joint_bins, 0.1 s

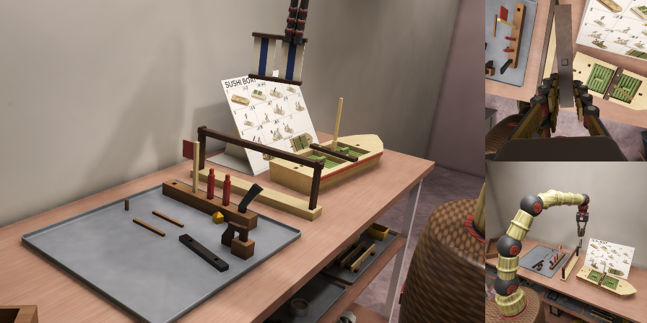R joints 28 16 15 70 3 75 -37, 614 -291 430, 9 2 -100, 14 -99 -1, 20. Torso joints 253. Camera 133 919 562, 42 -84 -35, -88 -47 8

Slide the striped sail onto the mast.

136 127 128 128 128 128 133 0 128
